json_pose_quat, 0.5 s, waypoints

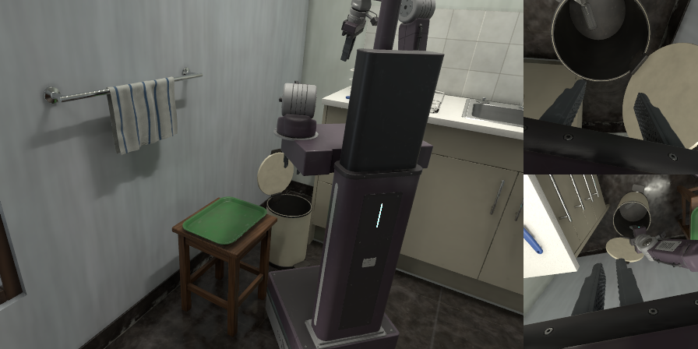R 411 -136 1142, 32 -1 -95, -65 73 -23, 17. L 583 -17 572, 33 -13 -93, 75 64 18, 66. Camera -995 601 1296, 87 -25 -41, -25 -97 5
{"right": {"position": [0.411, -0.136, 1.142], "rotation": [0.149, -0.364, 0.917, -0.064], "gripper": 0.017}, "left": {"position": [0.583, -0.017, 0.572], "rotation": [0.181, 0.424, 0.887, 0.014], "gripper": 0.066}}

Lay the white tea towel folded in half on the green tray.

{"right": {"position": [0.412, -0.136, 1.163], "rotation": [0.148, -0.360, 0.919, -0.063]}, "left": {"position": [0.582, -0.017, 0.594], "rotation": [0.177, 0.423, 0.889, 0.015]}}
